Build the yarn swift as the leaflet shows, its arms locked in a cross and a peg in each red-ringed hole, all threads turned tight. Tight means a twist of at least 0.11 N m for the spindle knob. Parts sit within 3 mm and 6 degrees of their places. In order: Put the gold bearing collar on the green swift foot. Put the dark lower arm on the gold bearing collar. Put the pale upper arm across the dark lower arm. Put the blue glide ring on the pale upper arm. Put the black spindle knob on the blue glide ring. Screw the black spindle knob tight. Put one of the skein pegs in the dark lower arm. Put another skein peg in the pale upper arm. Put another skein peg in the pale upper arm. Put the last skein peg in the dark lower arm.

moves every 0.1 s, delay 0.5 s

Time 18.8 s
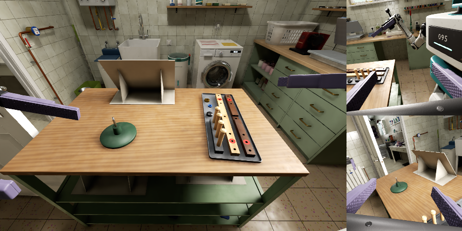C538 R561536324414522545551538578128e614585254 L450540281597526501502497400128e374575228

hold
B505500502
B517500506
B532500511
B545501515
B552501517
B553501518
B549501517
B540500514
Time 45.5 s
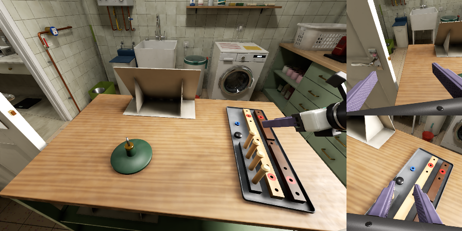C538 R585583338483572567597501523044e624508230 L371544290489542590599500512128e372573182

R505537503499514500500
R502532506
R501526507
R501515504
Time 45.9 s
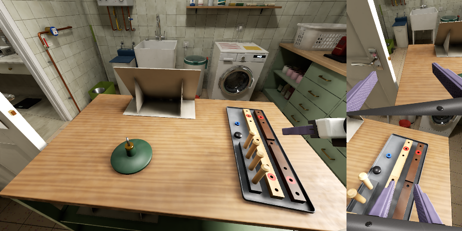C538 R602591333502576566600500497044e622506225 L371544290489542590599500512128e372573182

R500505502
hold
hold
R499509503500501500500
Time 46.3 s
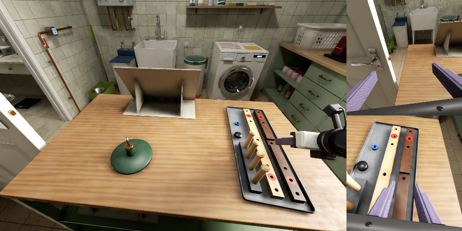C538 R604607335512576563598500482044e628519233 L371544290489542590599500512128e372573182

R499518507
R500522509
R502521508
R501517506
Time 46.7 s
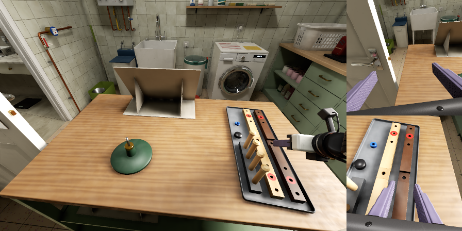C538 R604610336512576563598500482044e629521236 L371544290489542590599500512128e372573182

R501512504
R501506502
R500502500
hold
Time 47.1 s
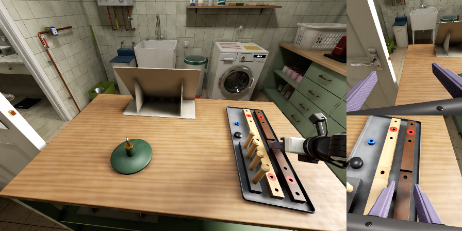C538 R604617339512577563598500481044e630525241 L371544290489542590599500512128e372573182

R500500500500500500460
R500500500500500500460
R500500500500500500460
hold
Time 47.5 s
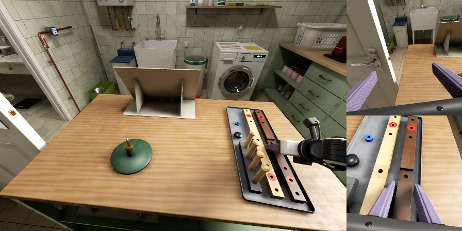C538 R604622340512577563598500481044e630528245 L371544290489542590599500512128e372573182

R500500500500500500467
hold
hold
hold
hold
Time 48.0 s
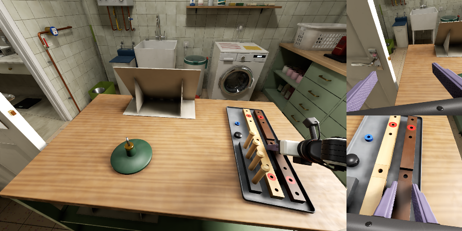C538 R604622340512576563598500481033e630528245 L371544290489542590599500512128e372573182

hold
R500487500
R500475500
R500469500500498500500
R499467500500495500500
R498459500500490500500
R498451500501487500500
R498446500501486500500
R497445500501485499500e488475477
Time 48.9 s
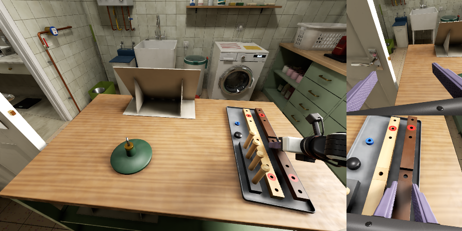C538 R604616340512577563598500481033e630526243 L371544290489542590599500512128e372573182

R493445500501484499500e494492477
R487447497502483500500e499506480
R478453493501482501500
R470460490501482501500
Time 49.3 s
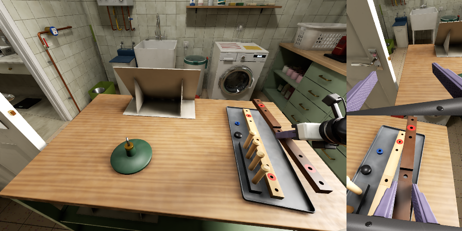C538 R604599340503577563600500494033e627515234 L371544290489542590599500512128e372573182

R462471488501482500500
R457481485501482500500
R451489483500482501500
R448495481500483501500
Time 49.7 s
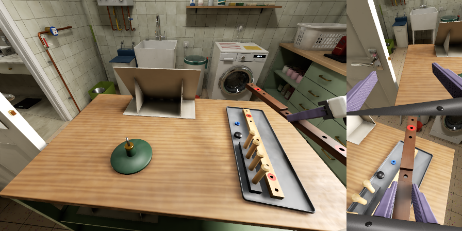C538 R600575339488577563598500519033e624510225 L371544290489542590599500512128e372573182

R447499481500484500500
R447499481500485500500
R447499480500485501500e505509521
R447500480500485501500
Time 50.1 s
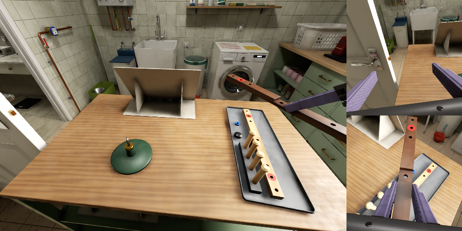C538 R584562334472577557589499545033e626514223 L371544290489542590599500512128e372573182

R448500482500484501500
R450500484500483501500
R456499489500486501500
R462499494500490501500
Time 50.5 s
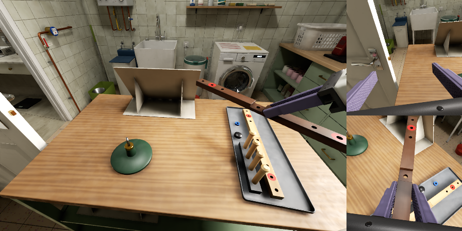C538 R561560326459577548575499566033e627517228 L371544290489542590599500512128e372573182

R465500496500491501500
R466500499500491502500e478556567
R466499502501492502500e470550561
R465498502501491501500e465533553
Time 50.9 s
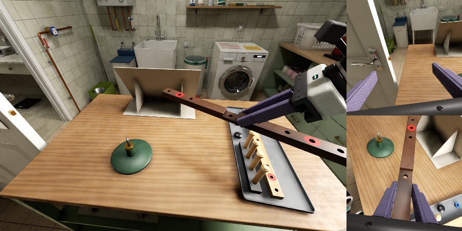C538 R541561318450577538560499580033e629522244 L371544290489542590599500512128e372573182

R461502503500490500500e461523548
R453507505500488501500
R450513507501485501500
R451518509501484501500
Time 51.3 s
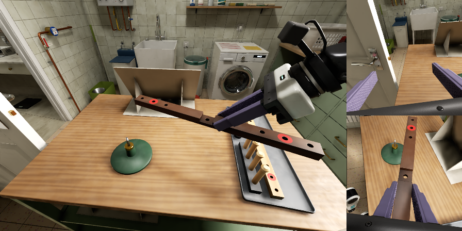C538 R523561315443577528545501589033e624541271 L371544290489542590599500512128e372573182

R453522510501484501500
R455524510501484501500
R456526511500485501500
R456526511500486501500
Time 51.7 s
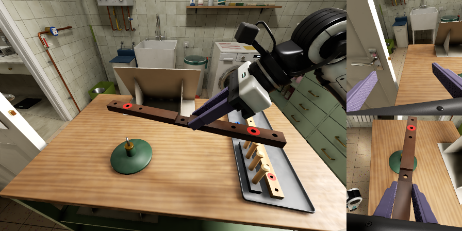C538 R505562317439577519530501595033e606554294 L371544290489542590599500512128e372573182

R458525511501486501500
R461524510501486501500
R472524508500490501500
R485525505
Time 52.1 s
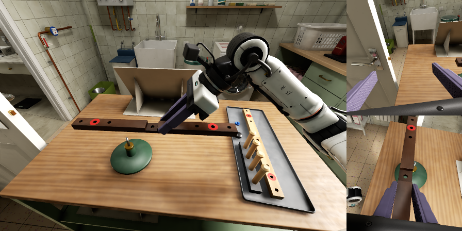C538 R484572321436577503505500600033e588561305 L371544290489542590599500512128e372573182

R495518503501500502500
R500508501
hold
hold
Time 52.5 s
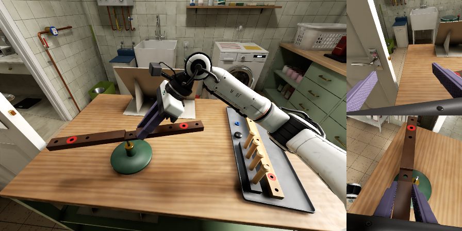C538 R468582325437577490485500599033e570566310 L371544290489542590599500512128e372573182

R500499502
R496501510
R493503518
R493507519
